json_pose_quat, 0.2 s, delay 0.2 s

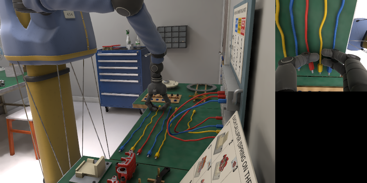R 599 102 3, -1 5 -100, -99 -12 1, 5, tips 0 -17 158, 15 10 161, -15 13 160. Base. Camera 1048 -1067 499, -42 86 -29, 90 43 -5
{"arm": {"position": [0.599, 0.102, 0.003], "rotation": [0.013, -0.748, 0.663, 0.021], "gripper": 0.005, "thumb": [0.000, -0.017, 0.158], "index": [0.015, 0.010, 0.161], "middle": [-0.015, 0.013, 0.160]}, "base": [0.000, 0.000, 0.000]}

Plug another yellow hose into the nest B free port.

{"arm": {"position": [0.600, 0.102, 0.000], "rotation": [0.014, -0.748, 0.663, 0.020], "gripper": 0.003, "thumb": [0.000, -0.016, 0.158], "index": [0.015, 0.008, 0.160]}}
